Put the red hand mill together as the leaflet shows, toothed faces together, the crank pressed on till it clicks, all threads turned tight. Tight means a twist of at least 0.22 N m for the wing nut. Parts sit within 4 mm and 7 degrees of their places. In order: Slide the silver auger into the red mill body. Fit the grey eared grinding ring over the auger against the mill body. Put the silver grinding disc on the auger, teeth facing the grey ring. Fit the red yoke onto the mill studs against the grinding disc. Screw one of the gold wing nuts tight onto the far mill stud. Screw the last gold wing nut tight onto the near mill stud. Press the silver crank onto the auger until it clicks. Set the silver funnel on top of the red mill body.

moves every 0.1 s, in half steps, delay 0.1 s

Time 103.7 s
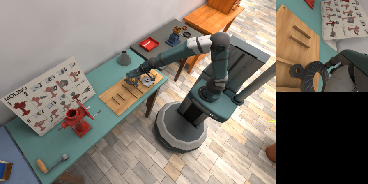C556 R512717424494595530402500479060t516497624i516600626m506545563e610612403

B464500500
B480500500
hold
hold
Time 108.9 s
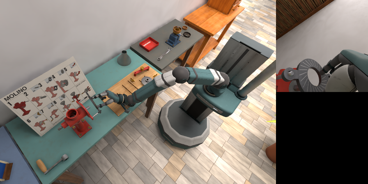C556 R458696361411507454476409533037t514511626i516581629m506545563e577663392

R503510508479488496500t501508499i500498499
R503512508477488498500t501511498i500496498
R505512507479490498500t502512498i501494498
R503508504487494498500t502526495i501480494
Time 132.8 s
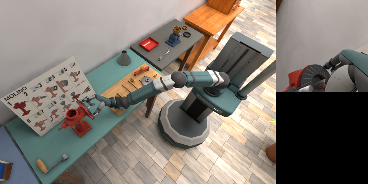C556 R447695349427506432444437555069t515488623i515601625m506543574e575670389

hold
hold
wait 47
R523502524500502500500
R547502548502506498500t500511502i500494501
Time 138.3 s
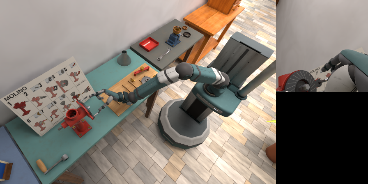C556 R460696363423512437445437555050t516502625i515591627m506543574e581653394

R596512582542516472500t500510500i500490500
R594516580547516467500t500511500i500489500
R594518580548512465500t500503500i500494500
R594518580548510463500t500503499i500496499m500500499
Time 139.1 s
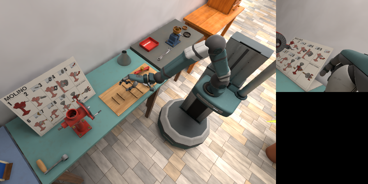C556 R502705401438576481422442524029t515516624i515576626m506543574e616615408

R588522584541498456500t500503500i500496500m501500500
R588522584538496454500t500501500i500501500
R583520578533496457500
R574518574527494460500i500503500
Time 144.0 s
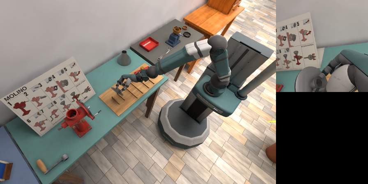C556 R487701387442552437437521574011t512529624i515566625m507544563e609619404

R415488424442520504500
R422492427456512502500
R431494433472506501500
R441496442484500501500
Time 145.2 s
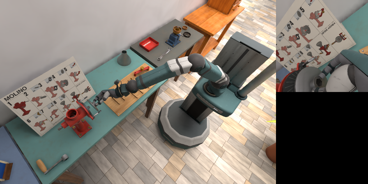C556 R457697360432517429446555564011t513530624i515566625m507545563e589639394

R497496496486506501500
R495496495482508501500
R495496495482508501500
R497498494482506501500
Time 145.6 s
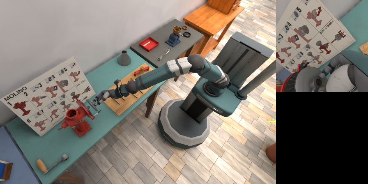C556 R456696359429510430448560561011t513530624i515566625m507545563e589640393

R497496494484506503500
R499498496490504502500
hold
hold
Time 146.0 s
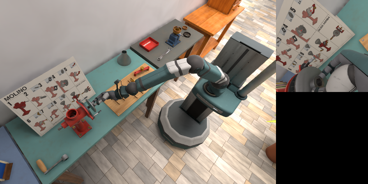C556 R455696358426502433450565557011t514530624i515566625m507545563e588641393

hold
R500496498500500500500
R497496496
R495496493
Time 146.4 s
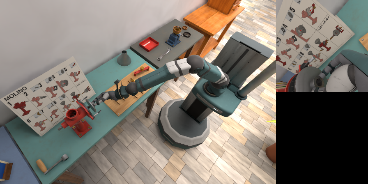C556 R455696358426502433450566557011t514530624i515566625m507545563e588641392

R492498491
R492498491498500498500
R492498491
R495498495
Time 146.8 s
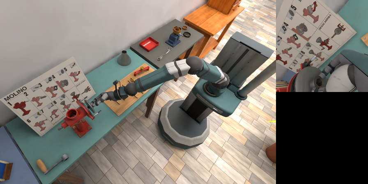C556 R454696356426503432451567556011t514530624i515566625m507545563e587643392

hold
hold
hold
hold
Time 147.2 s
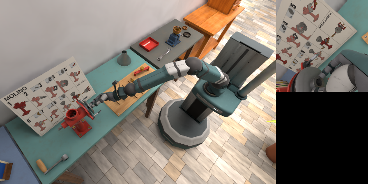C556 R453696356426502432451567556011t514530624i515566625m507545563e587643391

R502496500
hold
hold
hold
hold
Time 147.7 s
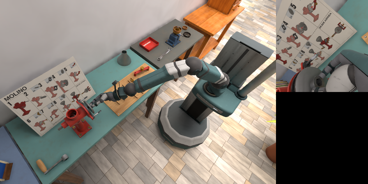C556 R453696356426502432451567556011t514530624i515567625m507545563e587643391

R494498491496500501500t504522492
R487500484492502499500t503517495i503483495
R487500486492502499500t501506499i501494499
R495500493t500499500i500501500
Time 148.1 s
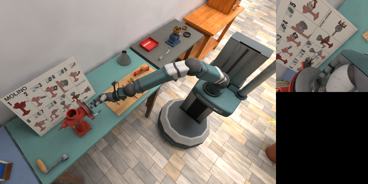C556 R452696354426501433451568554011t513530624i515567625m507545563e586645391

Rt501496500i500503500
Rt501494500i500504500
Rt501489500i500508499m500499505
Rt501491500i501508499m500499506
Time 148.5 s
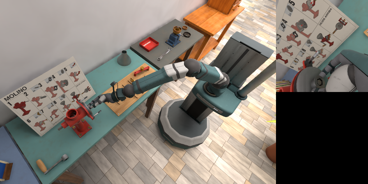C556 R451695353426500433451569553016t514527624i515571626m507545563e585646390

Ri501504500m499500506
Ri500499500m499500506
Rm500499505
Ri500498500m500499504
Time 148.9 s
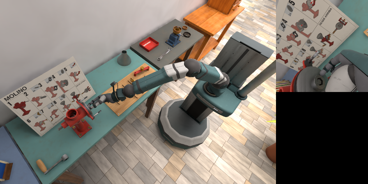C556 R451696353426500433451569553027t515518624i515577625m506544571e585646390

hold
Rm500500501
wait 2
R520500523502502500500
R545500547504504501500
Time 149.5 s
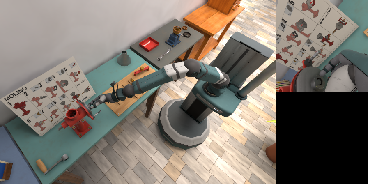C556 R451696353426500433451569553026t515518624i515575625m506543574e585646390

R564498570511502502500t501504500i500496500m500500499
R572500581523500502500t501500500i500501500m500500501
R577502590536496499500t501505500i500496500m500500499
R578504596551490499500t500499500i500501500m500500501
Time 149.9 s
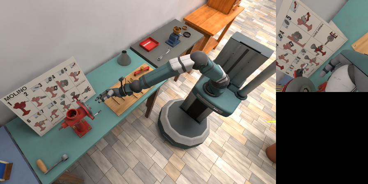C556 R463696366425504434451564560024t515520624i515573625m506543574e593634396

R577506598561486499500
R572508597567482498500
R570506595570478495500
R570506593572476491500
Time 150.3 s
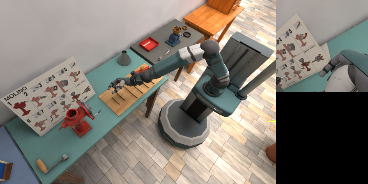C556 R479698386431532435445536575025t515519624i515574625m506543574e604622404

R570508595573474489500
R570508595571474487500
R570508593569472486500
R569508591568472484500
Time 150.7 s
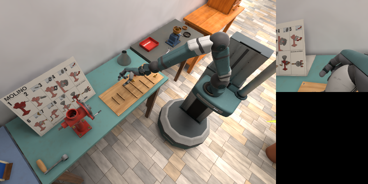C556 R495701406445567450433500574025t515519624i515574625m506543574e615615410

R569510591565470480500
R570512593565470478500
R570512593565468476500
R569512591560466475500
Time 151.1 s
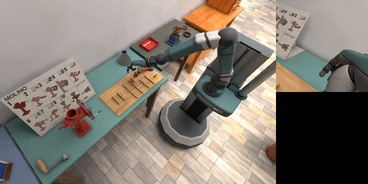C556 R512705429466592482415478549025t515519624i515574625m506543574e626610414

R566512586557468475500
R559512579549470477500
R551510570543474478500
R546510561535478479500
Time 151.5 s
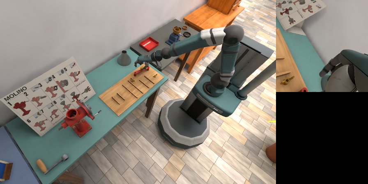C556 R526707447483597514404480520025t515519624i515574625m506543574e631609416

R538508550527482483500
R530506541522486486500
R517504525513490492500
hold
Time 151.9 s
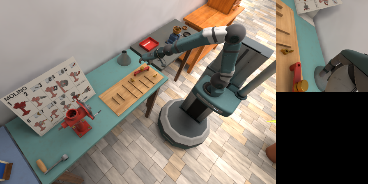C556 R533709456490595529401488505025t515519624i515574625m506543574e633608417

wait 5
R500500500500500500500
hold
hold
R491520496502498500500
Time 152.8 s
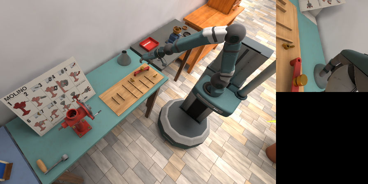C556 R534709458491595531401490504025t515519624i515574625m506543574e633608417

R482538491502494500500
R480548491502494500500
R486546492502496502500
R495540495
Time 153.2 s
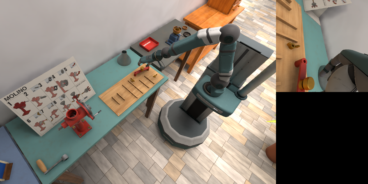C556 R530718456490594532401490500025t515519624i515574625m506543574e626611419

R500530498t500504500i500496500
R500518500
R500508500t500504500i500496500
Rt500503500i500496500
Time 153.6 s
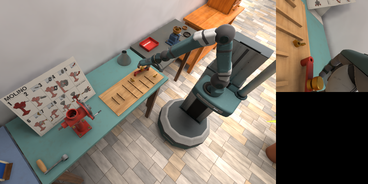C556 R530722456490594533401489500020t515522624i515571625m506543574e623612420

Rt500503500i500496500
Rt500503500i500496500
Rt500503500i500496500
Rt500503500i500496500
Rt500503500i500501500
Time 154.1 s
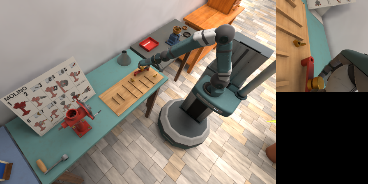C556 R530722456490594533401489500014t515526624i515567626m506543574e623612420

Ri500497499
Rt500509498i501490497m500500498
Rt501516496i502482495m500500497
Rt502518494i503481494
R500498500t502518494i503481494m500500497
R500486500t502519494m500500497
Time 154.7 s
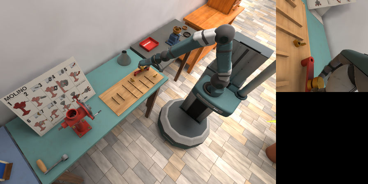C556 R530722456490594533401489500011t515528624i515565625m506544572e623612420

R500470498m500500497
R497448494496502503500m500500497
R489432486491506506500
R473432464476518513500m500500497
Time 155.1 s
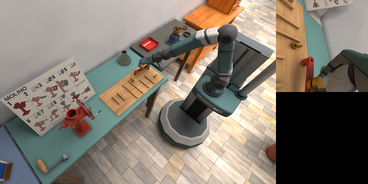C556 R530717455489594532401489500011t516528624i516564625m507544569e626611419

R459444442459530520500
R448462426448536526500m500500497
R443476419442538527500
R442484415438540526500
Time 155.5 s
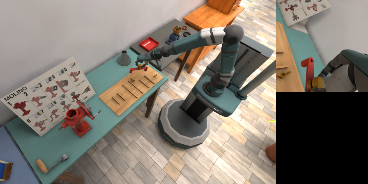C556 R522705444481598510405479523011t516528624i516564625m507544566e630609416

R441486413436538526500m500501498
R441488413433538524500
R441488413433536522500
R441490413430534519500
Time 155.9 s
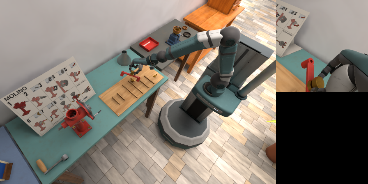C556 R507702423459586470422484561012t515528624i516564625m507545563e623611412

R443490413430532517500
R443490413430532515500
R443490413427530513500
R441492409427528511500
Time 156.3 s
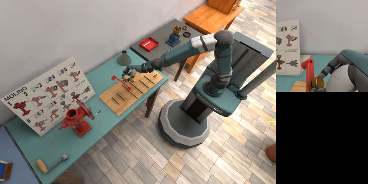C556 R496699406442562447437508577012t515528624i516564625m507545563e617614410

R438492408430524509500
R435494410440518505500
R436496416454510502500
R440496428470504501500
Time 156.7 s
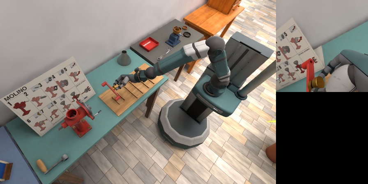C556 R482696387429529436450543575012t515528624i516564625m507545563e607620404

R446496439484500501500
R455496451492496501500
R463498462
R480498477
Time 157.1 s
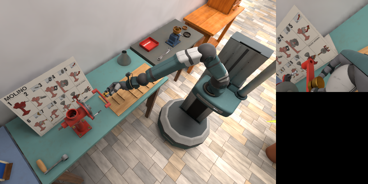C556 R469696373429519432450554568012t515528624i516564625m507545563e597629398

hold
hold
hold
R495498497502498498500
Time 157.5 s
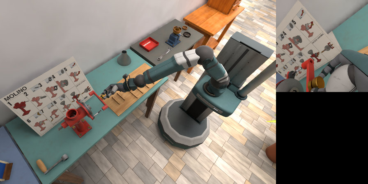C556 R468695371429518432449554567012t515528624i516565625m507545563e597629398

R493498495503498495500
R491498494
R490498492
R492498491
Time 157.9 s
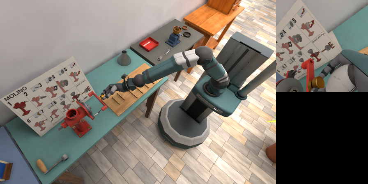C556 R466696370430521431450554568012t515528624i516565625m507545563e596630398

R492500491
R490500492
R492500491500500500500
R495500495t504519494
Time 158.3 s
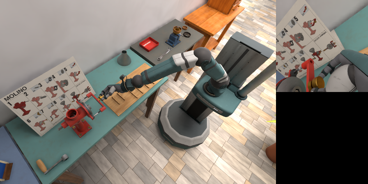C556 R465696368431521431449554567012t515528624i516565625m507545563e595632397

R498498498500500502500
R500498500
hold
R500498498
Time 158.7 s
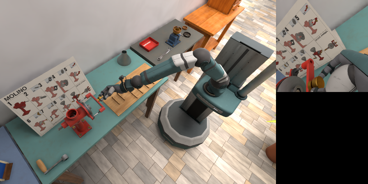C556 R464696367431521431449554567012t516528624i516565625m507545563e594632397

R490500488498500502500
R478502478496500503500
R473502472496498503500
R473500472496498503500
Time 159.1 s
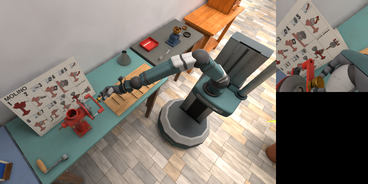C556 R462696365431519430448554566012t516528624i516565625m507545563e593634396

R478500478
R483500483t502514496i501486496
R492498491t501505499i501495499
R497498494t500499500i500501500
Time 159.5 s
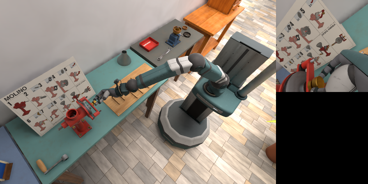C556 R457696360432517429447555565012t516528624i515565625m507545563e589639394

R498500498500500502500t501497500i501503500
Rt500495500i500505500
R500500500500500500500t500491500i500508500m500499505
Rt500493500m500498507
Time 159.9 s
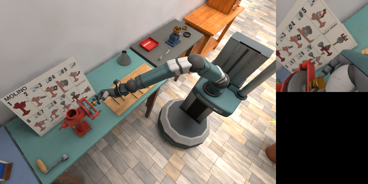C556 R456696359432517429446554564016t516525624i516568625m507545563e589640394

Rt500496500m500498508
Ri500501500m500500506
Rm500501505
hold
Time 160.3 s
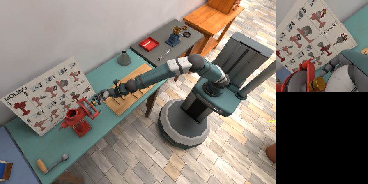C556 R456696359432517429446554564025t515519624i515575625m507543571e589640394

hold
R522500522502502500500
R545502547506502499500t500504500i500495500
R561504568520498500500
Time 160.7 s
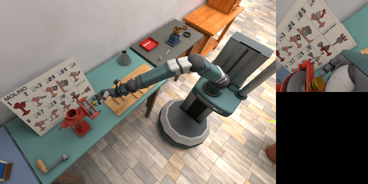C556 R458696361432517429446554565025t515519624i515575625m507544574e590638394

R567512579536492497500t500504500
R569518587552484495500i500498500
R567520589562478495500t501508499i501492498m500500498
R560524587568472492500t500502500i500497500m499500500
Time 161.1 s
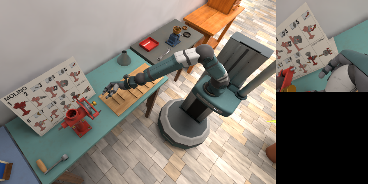C556 R471699377436535432443538573019t515523624i515570625m507544574e599627401

R555524581569468489500t500507499i500492498m500500498
R555524577567466488500t499497501i499504501m500500501
R555524577565466486500
R553526578564464484500
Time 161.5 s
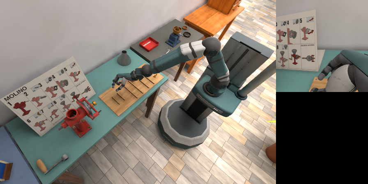C556 R486706397455573448427503568013t515527624i515566625m506544573e607620408

R553528578562462483500
R552528576560460481500i500501500
R554528574557458479500
R549526570551460481500
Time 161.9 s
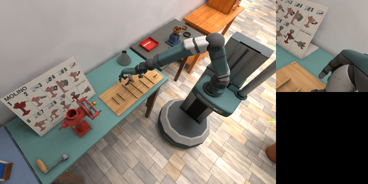C556 R497712412474592472412489547017t515524625i515569625m507544574e610618411

R544526565545462482500
R539524556540466483500
R535520548534470486500
R530516541526476489500
